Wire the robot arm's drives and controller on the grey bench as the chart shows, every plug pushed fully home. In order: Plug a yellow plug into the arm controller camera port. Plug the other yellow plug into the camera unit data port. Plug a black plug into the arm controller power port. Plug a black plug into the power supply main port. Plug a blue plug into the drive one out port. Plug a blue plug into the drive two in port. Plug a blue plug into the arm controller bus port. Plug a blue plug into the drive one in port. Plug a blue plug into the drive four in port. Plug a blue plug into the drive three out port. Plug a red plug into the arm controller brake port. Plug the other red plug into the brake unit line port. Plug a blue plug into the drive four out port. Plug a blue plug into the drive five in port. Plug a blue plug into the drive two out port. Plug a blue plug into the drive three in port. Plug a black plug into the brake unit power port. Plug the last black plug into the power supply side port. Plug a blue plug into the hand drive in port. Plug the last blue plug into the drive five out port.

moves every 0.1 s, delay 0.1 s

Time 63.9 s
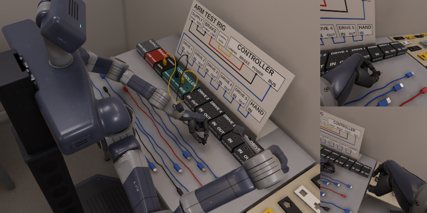C548 R564701376483594529585499553015t515526625i515568625m507543574r490540566l479539559e495704330 L537762445529576442410501456001t517464624i516441625m507455563r490458556l478458551e447742521

L491449514511508501500t501486495i503515494e520464518
L489453516512509501500t502483494i503517494e516464518
L488458520512509501500t502480492i503519492e510465518
L487464525512509501500t502478491i503521490
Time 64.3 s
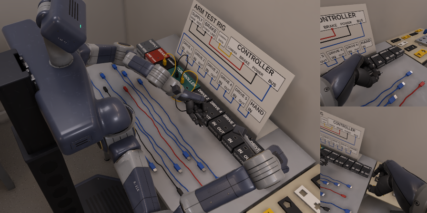C548 R564701376483594529585499553015t515526625i515568625m507543574r490540566l479539559e495704330 L533741452522586453406506467001t516464624i516442625m507455563r490457556l478458551e455727530

L485471530511509501500t502476490i504524489
L483478534511510501500i502524489
L482484538511510501500t505480492i497520490e479482526
L480491543511510500500t509478491i501522489e471487527
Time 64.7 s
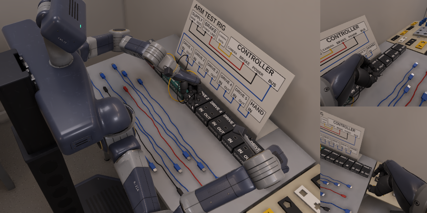C548 R564701376483594530585499553015t515526625i515568625m507543574r490540566l479539559e495704330 L526730467515593467402510483000t512463623i518443625m507455563r490457556l478458551e452716539

L479496546511510500500t509484495i502515494e465493525
L479498547510510500500t506490497i501509497l500500499e462496522
L478498547510510499500t503487495i502511496e459497520
L478499548511510499500t500489496i501509497e459498516
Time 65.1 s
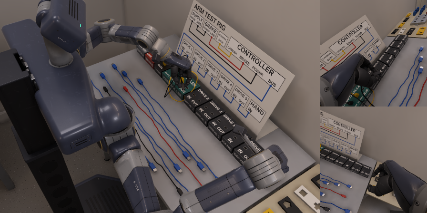C548 R564701376483594530585499553015t515526625i515568625m507543574r490540566l479539559e495703330 L517729488512597480401512500001t518465624i516442625m507455563r489457556l478458551e437712550

L478498548511510499500l501500500e459500512
L478499548510510498500e457500509
L478500548510510498500t500490497
L478499548510511498500
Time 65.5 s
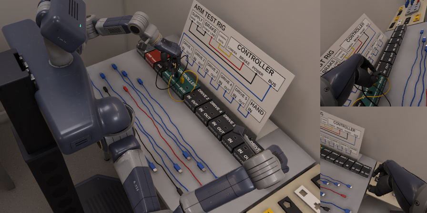C548 R564701376483594530585499553015t515526625i515568625m507543574r490540566l479539559e495704330 L508728510512599494402513517001t518464624i516441625m507455563r489457555l478458550e417712556

L478499548510511497500t499490497
L478500548510510497500e465506497
L477500548510510497500e467503496
L477499548510511496500e471505494
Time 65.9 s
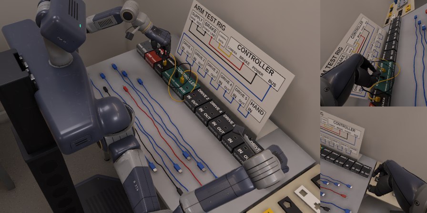C548 R564701376483594530585499553015t515526625i515568625m507543574r490540566l479539559e495704330 L498728532517598507407514534002t517465624i516442625m507455563r489457555l478458550e400714556

L478499548510510496500e476507493
L477500548510510496500e479506493
L477500548510510495500e482506493
L477500548510510495500e486506493
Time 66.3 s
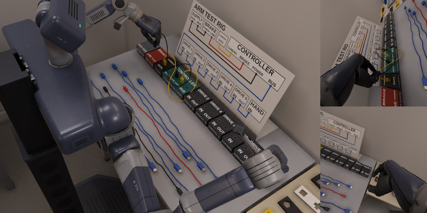C548 R564701376483594529585499553015t515526625i515568625m507543574r490540566l479539559e495704330 L489728554526595518415514550001t516465624i516442625m507455563r489457555l478458550e388717553

L477500548510510494500e490503495
L477500548510510494500
L478501548510509494500
L480504544510509494500
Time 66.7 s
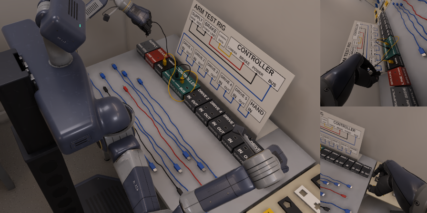C548 R564701376483594529585499553015t515526625i515568625m507543574r490540566l479539559e495704330 L480728576538589527424513564001t516465624i516442625m507455563r489457555l478458550e383719550

L482509539510509494500e500502499
L484515534510509494500e500503498
L486520529510508493500e502508497
L491528521510508493500e503514494
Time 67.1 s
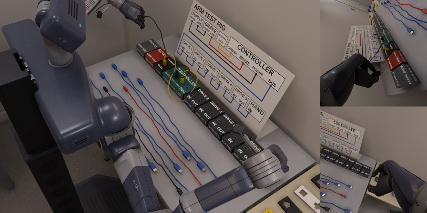C548 R564701377483594529585499553015t515526625i515568625m507543574r490540566l479539559e495703330 L473733593550580533435510576001t516465624i516442625m507455563r489457555l478458550e383721549

L496536514510508493500e504519491
L499542507510507494500e504521489
L501544503509506495500e505521488
L504537503505504497500e508515493
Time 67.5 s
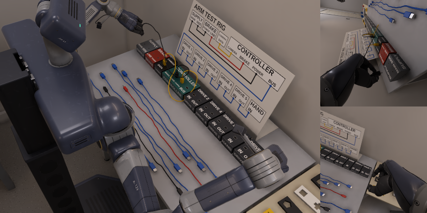C548 R564701377483594529585499553015t515526625i515568625m507543574r490540566l479539559e495704330 L472749599562569537445504584001t516465624i516442625m507455563r489457555l478458550e384729546

L506526504e509507498
L504513502t501487496i502513495e506502500
Lt501490497i502511496e501500500
hold
